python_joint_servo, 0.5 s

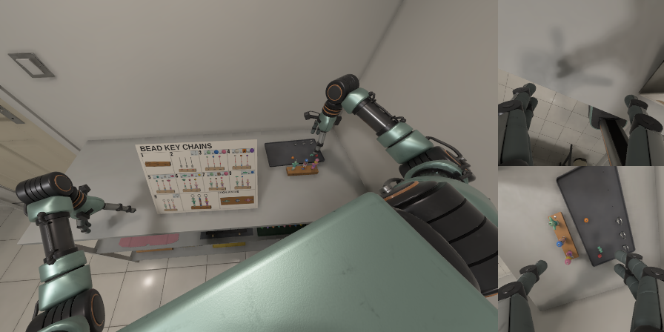R joints 8 65 100 66 -101 48, 441 -507 974, 3 -1 -100, 78 -63 3, 100, tips 0 -60 146, 12 57 147, -12 58 147. L joints 23 17 90 17 -113 90, 522 340 876, 0 0 -100, 0 -100 0, 126, tips 0 75 145, 12 -74 147, -12 -74 147. Torso joints 734. Base. Camera 119 -33 1486, 52 -26 -81, -44 -90 0
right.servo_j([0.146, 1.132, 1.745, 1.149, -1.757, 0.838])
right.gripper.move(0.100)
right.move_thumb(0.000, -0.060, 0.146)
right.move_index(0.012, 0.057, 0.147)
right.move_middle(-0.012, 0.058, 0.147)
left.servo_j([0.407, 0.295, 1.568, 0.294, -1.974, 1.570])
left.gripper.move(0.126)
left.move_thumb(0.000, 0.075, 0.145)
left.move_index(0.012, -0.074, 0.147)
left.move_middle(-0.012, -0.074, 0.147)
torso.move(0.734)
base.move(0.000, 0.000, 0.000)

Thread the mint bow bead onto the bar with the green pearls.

right.servo_j([0.297, 0.983, 1.468, 0.943, -1.780, 0.304])
right.gripper.move(0.067)
right.move_thumb(0.000, -0.047, 0.146)
right.move_index(0.012, 0.034, 0.133)
right.move_middle(-0.012, 0.036, 0.136)
